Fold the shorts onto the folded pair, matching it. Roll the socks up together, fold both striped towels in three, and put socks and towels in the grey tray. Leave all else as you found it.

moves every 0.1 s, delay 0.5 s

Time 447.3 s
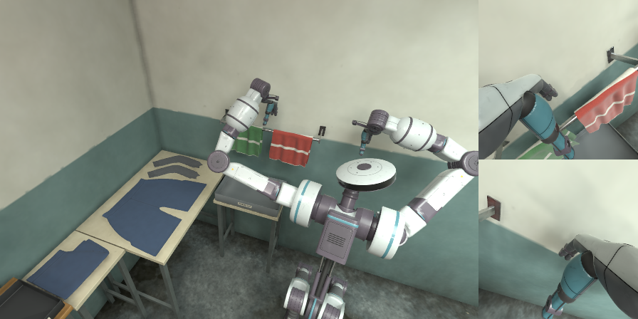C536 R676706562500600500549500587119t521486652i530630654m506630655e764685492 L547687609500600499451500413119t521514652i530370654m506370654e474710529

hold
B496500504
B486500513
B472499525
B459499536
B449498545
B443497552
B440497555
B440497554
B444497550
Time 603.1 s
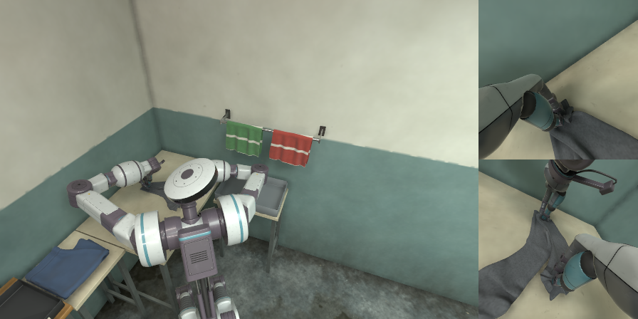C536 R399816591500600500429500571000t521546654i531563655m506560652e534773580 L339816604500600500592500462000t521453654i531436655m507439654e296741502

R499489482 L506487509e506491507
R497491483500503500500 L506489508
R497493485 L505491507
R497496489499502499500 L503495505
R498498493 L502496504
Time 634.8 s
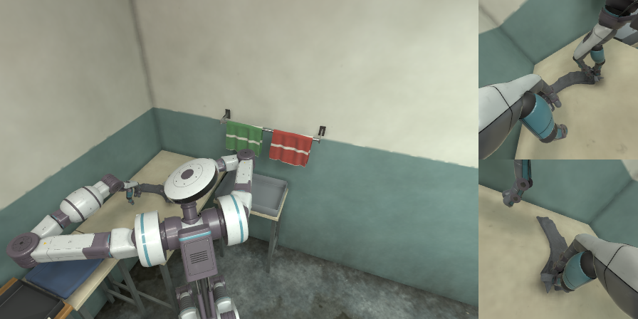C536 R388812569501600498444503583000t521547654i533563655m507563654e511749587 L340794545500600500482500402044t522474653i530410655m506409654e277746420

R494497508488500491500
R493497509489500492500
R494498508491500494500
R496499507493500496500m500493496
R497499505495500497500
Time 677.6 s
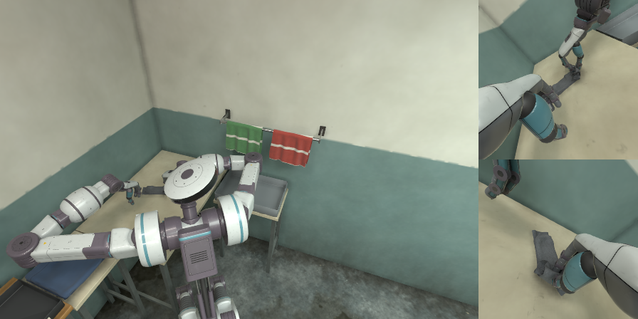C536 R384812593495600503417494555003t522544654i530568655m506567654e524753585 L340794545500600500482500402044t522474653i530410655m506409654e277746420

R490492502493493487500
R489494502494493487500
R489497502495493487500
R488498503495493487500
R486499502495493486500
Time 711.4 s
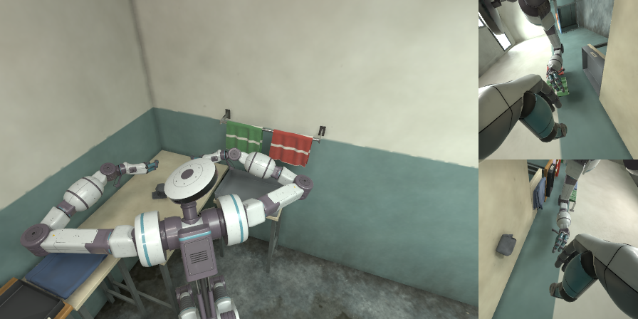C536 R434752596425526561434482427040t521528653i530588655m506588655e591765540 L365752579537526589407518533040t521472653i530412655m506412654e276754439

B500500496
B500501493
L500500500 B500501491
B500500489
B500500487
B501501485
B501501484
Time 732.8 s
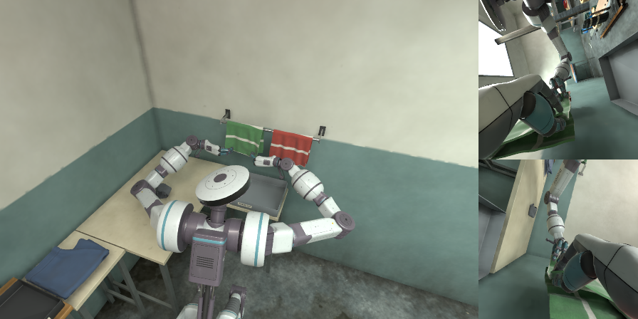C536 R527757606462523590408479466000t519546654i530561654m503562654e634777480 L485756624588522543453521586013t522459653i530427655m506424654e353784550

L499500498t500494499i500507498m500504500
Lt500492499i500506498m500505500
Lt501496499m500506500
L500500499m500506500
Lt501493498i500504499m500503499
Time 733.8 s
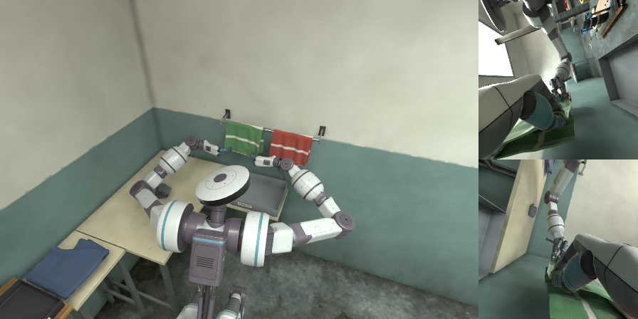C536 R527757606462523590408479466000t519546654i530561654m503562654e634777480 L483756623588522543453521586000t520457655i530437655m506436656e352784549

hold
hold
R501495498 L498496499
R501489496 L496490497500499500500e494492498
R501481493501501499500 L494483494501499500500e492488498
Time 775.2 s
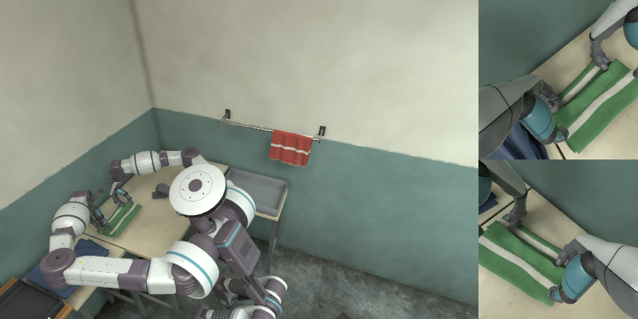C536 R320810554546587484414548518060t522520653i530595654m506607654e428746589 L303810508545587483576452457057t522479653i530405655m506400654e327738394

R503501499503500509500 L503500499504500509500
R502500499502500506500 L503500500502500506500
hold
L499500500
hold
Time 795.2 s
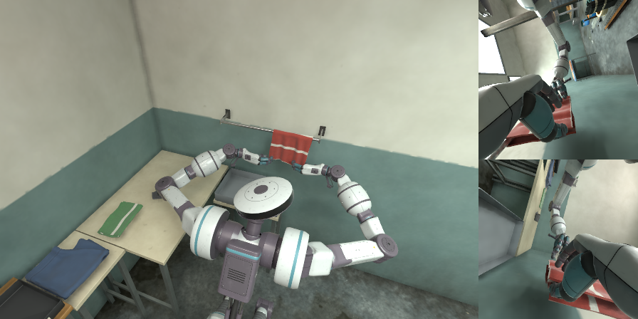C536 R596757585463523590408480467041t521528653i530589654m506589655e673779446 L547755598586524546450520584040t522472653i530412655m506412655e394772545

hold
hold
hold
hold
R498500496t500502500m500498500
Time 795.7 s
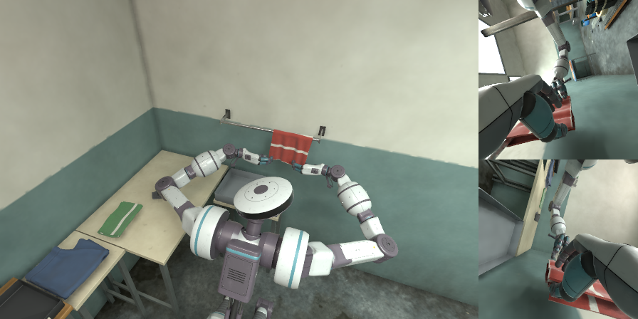C536 R596757585463523590408480467041t521528653i530589654m506589655e673779446 L547755598586524546450520584040t522472653i530412655m506412655e394772545

R497500493t500505500i500497500m500495500
R498500491t500506500i500496500m500494500
R499500492m500494500
R500501494t500504500i500496500m500494500
R501501496t500504500i500496500m500494500
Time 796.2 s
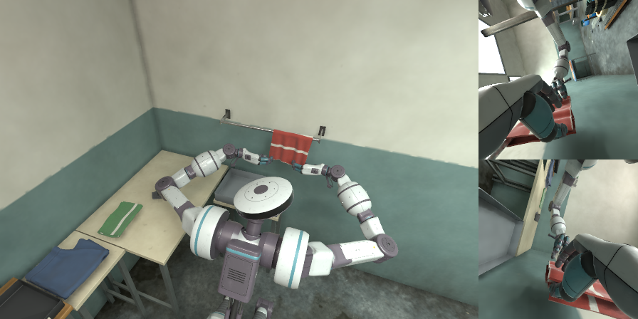C536 R596757585463523590408480467041t521528653i530589654m506589655e673779445 L547755598586524546450520584040t522472653i530412655m506412655e394772545

R502501497i500496500m500494499
R502501498t500504500i500496500m500494499
R502501498t500504500i500496500m500495500
R502500499t500504500i500496500m500496500
R502500499t499504500i500496500m500496500e501498498
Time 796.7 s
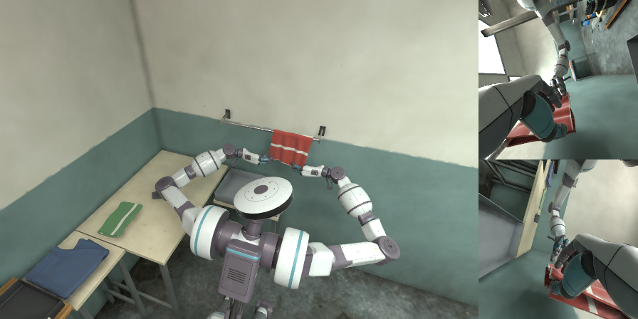C536 R595757581463523590408480467029t522534653i530584654m506581655e674779443 L547755598586524546450520584040t522472653i530412655m506412655e394772545

R502501499t499504500i500496500m500495500e501498498
R502501499t500505500i500496500m500495500e501499498
R502501499t500505500i500496500m500495500e500501499
R502500499t500505500i500496500m500495500e500500499
R501500498t500505500i500496500m500495500e501499498
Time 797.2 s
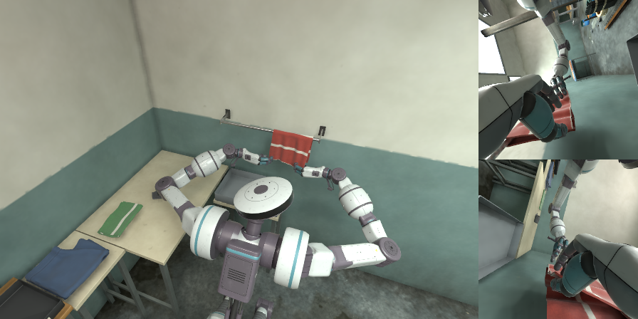C536 R596757580463523590408480467016t522539653i530578654m506573655e674779441 L547755598586524546450520584040t522472653i530412655m506412655e394772545

R500500498t500505500i500495500m500495500e501500497
R499500497t500506500i500495500e500500498
R498499495t500507499i500495500m500496499e501499496
R498498491t500503499i500494500e502498493
R497499488i500493499e503498490
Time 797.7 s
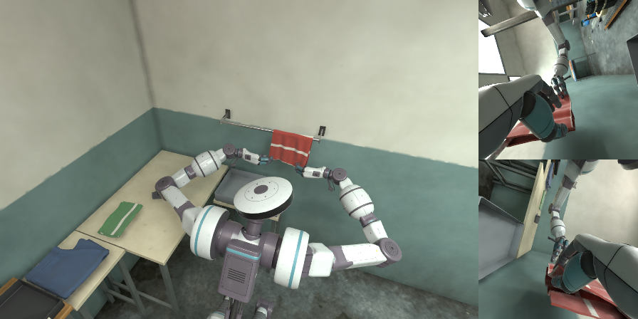C536 R597757580463523590408480467003t521546653i530572654m506566655e674779440 L547755598586524546450520584040t522472653i530412655m506412655e394772545

R497499487t500506499e503498489
R496501488t502520494i500489496m501493497e502499491
R497500491t503533487i499482491m501489494e502499492
R497500494t505543480i498474487m502485491e501499495
R498500496t505541481m501485492e501499496
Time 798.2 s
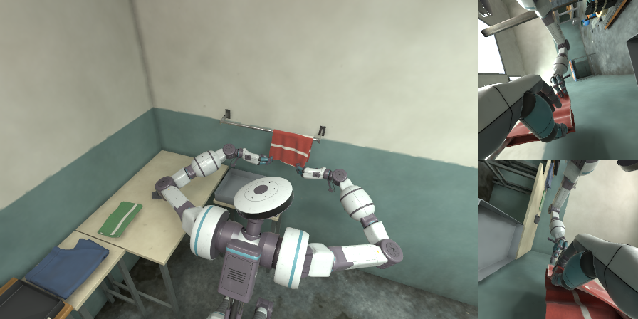C536 R596757577463523590408480467000t521547655i530568656m505564656e675779438 L547755598586524546450520584040t522472653i530412655m506412655e394772545

Re500500499
Ri498477489m504487493
hold
hold
hold
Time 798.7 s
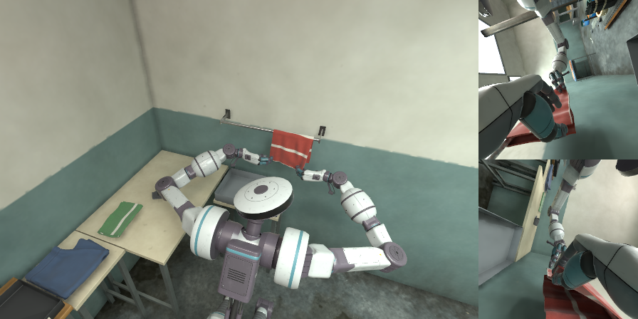C536 R595757571463523590408480467000t520550654i531565655m503562655e676777433 L547755598586524546450520584040t522472653i530412655m506412655e394772545

hold
hold
hold
hold
hold
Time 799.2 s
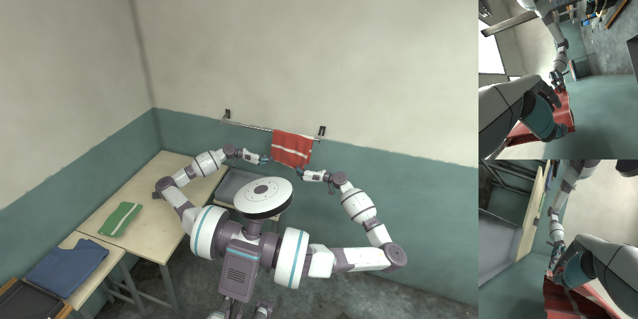C536 R594757571463523590408480467000t519550654i529565655m503562655e676778433 L547755598586524546450520584040t522472653i530412655m506412655e394772545

hold
hold
hold
hold
hold
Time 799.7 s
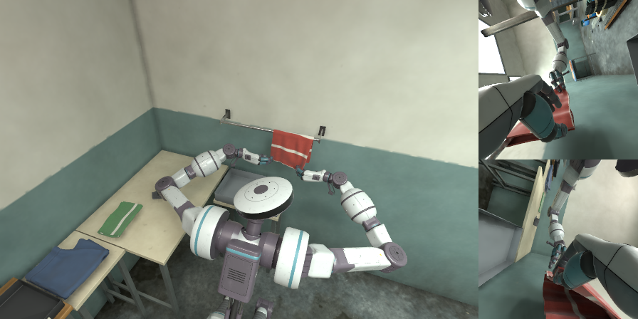C536 R594757571463523590408480467000t519550654i529565655m503562655e676778433 L547755598586524546450520584040t522472653i530412655m506412655e394772545

hold
hold
hold
hold
hold
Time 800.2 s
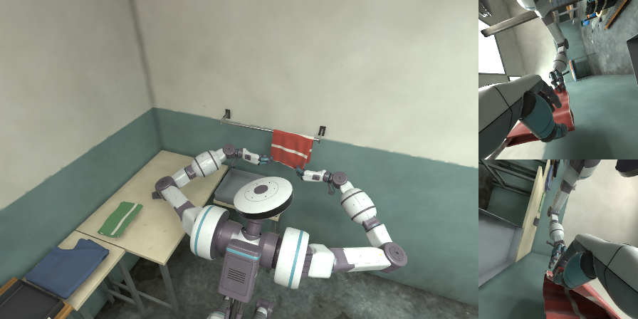C536 R594757571463523590408480467000t519550654i529565655m503562655e676778433 L547755598586524546450520584040t522472653i530412655m506412655e394772545

hold
hold
hold
hold
hold
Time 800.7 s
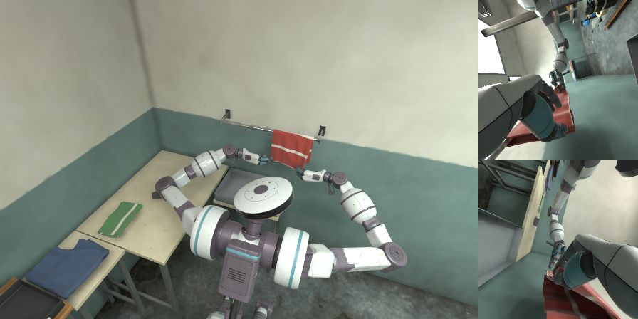C536 R594757571463523590408480467000t519550654i529565655m503562655e676778433 L547755598586524546450520584040t522472653i530412655m506412655e394772545

hold
hold
R498499501 L500501502
R496498502 L500501504
R494499504 L500501506
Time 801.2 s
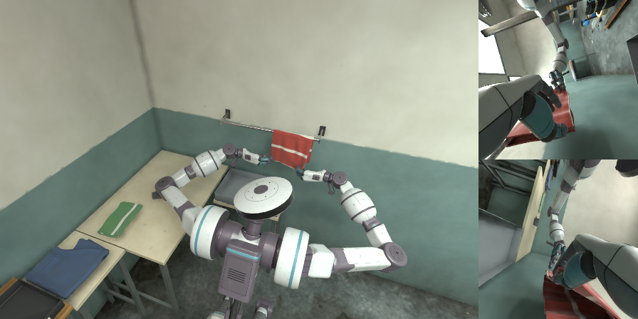C536 R594757571463523590408480467000t519550654i529565655m503562655e676778433 L547755598586524546450520584040t522472653i530412655m506412655e394772545

R492500505 L501500508
R491500506 L502500509
R492500506e499499508 L503500509
R493500505e499499507 L502500507
R493500504e498500507 L502499507
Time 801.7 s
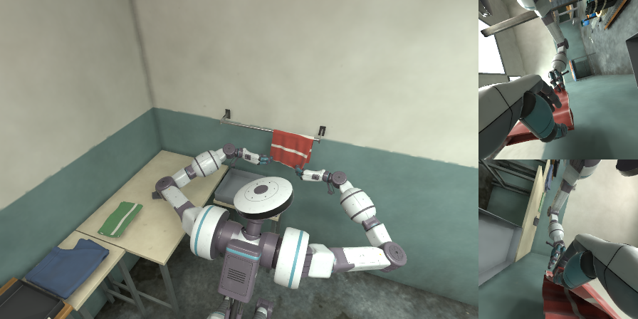C536 R593756572463523590408480467000t519550654i529565655m503562655e676778434 L547755600586524546450520584040t522472653i530412655m506412655e394773545

R494500503e498500506 L502499505
R497500503e499500504 L501500503
Re500500501
R500500500
L501500500
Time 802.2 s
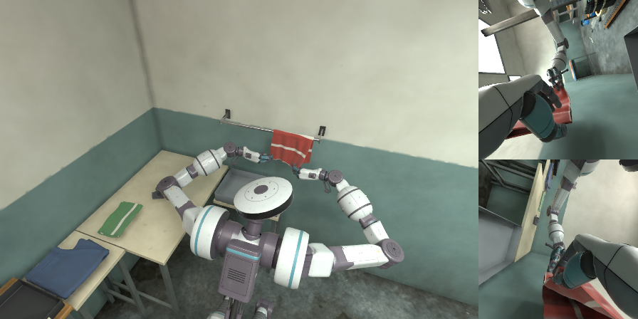C536 R589756575463523590408480467000t519550654i529565655m503562655e675778438 L548755604586524545450520584040t522472653i530412655m506412655e397774547

hold
hold
hold
hold
hold
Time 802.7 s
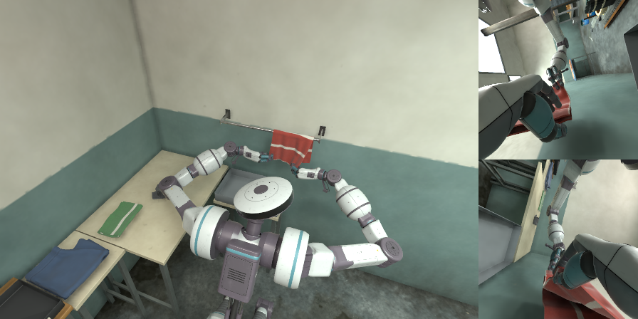C536 R588756576463523590408480467000t519550654i529565655m503562655e675778439 L549755605586524546450520584040t522472653i530412655m506412655e398773548

hold
hold
hold
hold
hold
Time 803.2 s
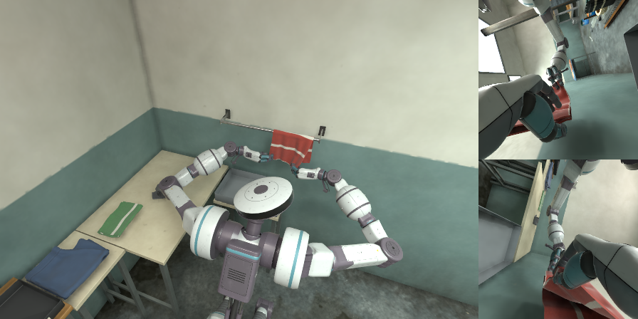C536 R588756576463523590408480467000t519550654i529565655m503562655e675778439 L549755605586524546450520584040t522472653i530412655m506412655e398774548

hold
L503500500
L507501500
L509501500
L509500499
L508500498500501500500
L508500496
L506500495
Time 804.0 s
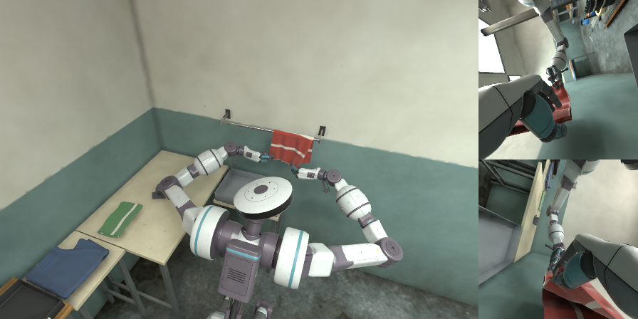C536 R588756576463523590408480467000t519550654i529565655m503562655e675778439 L550755605586524546450520584040t522472653i530412655m506412655e399774548

L503500493
L501500491500501499500e496498498
L501500490e496498498
L502500490
L504501491
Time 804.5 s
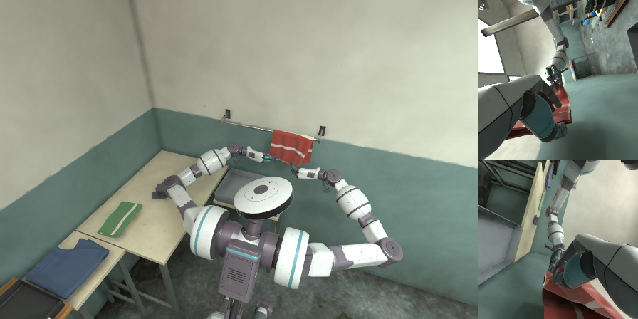C536 R588756576463523590408480467000t519550654i529565655m503562655e675778439 L555755604586524545451520585040t522472653i530412655m506412655e402774550

L506501492
L507500493500501500500
L507499495
L507500496
L506500497
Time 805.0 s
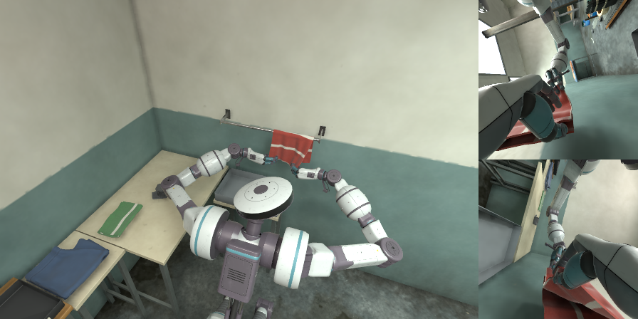C536 R588756576463523590408480467000t519550654i529565655m503562655e675778439 L556755599587523544451520585040t522472653i530412655m506412655e401774549

L504500497500501500500
hold
hold
hold
hold
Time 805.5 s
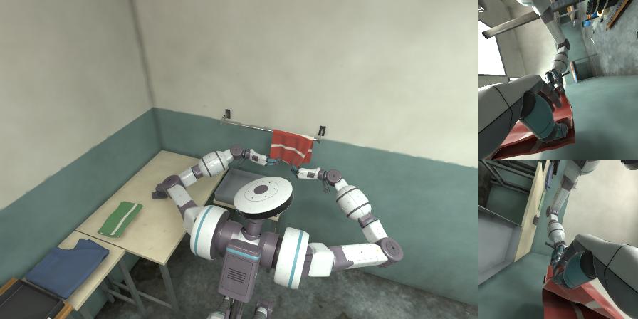C536 R588756576463523590408480467000t519550654i529565655m503562655e675778439 L560755596587523543452520585040t522472653i530412655m506412655e403774550

hold
hold
hold
hold
L500500501t500498500i500502500m500502500
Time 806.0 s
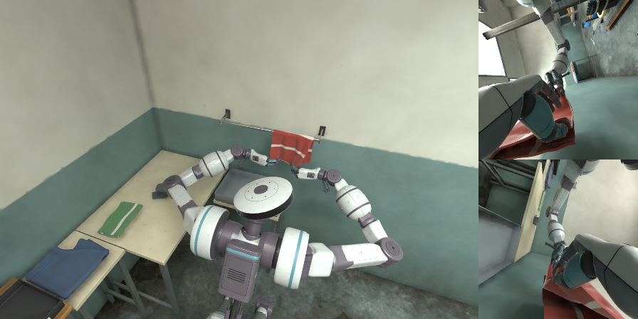C536 R588756576463523590408480467000t519550654i529565655m503562655e675778439 L560755595587523543453520586040t522472653i530412655m506412655e403774550

L500500502t500494500i500506500m500505500
R501500501 L499501502m500505500
R503500501 L498501501i500506500m500505500
R503500501 L497501500t500496500i500506500m500505500
R503500501 L498500500t499496500i500506500m500505500
R503500501 L498500501i500506500m500505500
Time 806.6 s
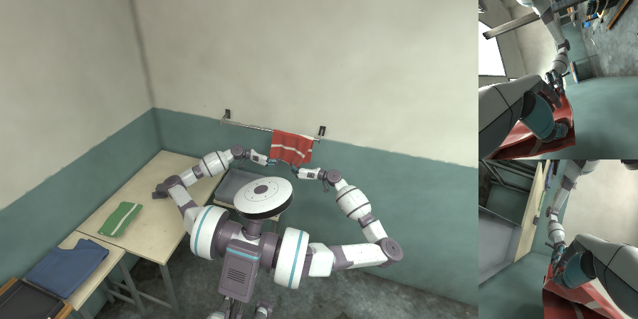C536 R588756576463523590408480467000t519550654i529565655m503562655e675778439 L560755596587523543453520586039t522472653i530412655m506413655e403774550

R504500501 L498501501t500496500i500506500m500505500
R504500501 L497501501t500496500i500506500m500505500
R503500501 Lt500495500i500506500m500506500
R503500502 L498500500t500495500i500506500m500506500
R503500502 L498501500t500495500i500506500m500506500
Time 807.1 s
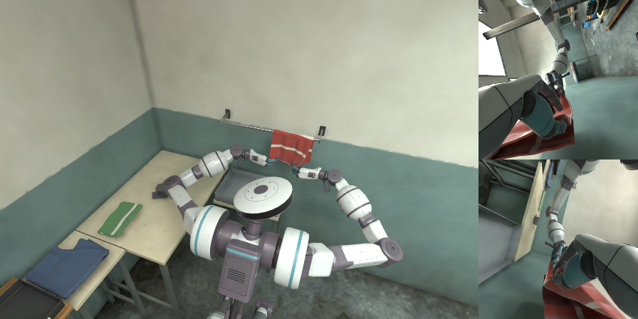C536 R589756576463523590408480467000t519550654i529565655m503562655e675778439 L559755596587523543453520586022t522464653i530422655m506421655e403775550

R504500501 L498501500t500495500i500507500m500506500
R504500501 L498501500t500495500i500507499m500506500
R504500501 L499500499t500495500i500507499m500506500
R503500501 L499500498m500506499e497497499
R503500501 L499500498t501490497i500509497m500504498e497497499
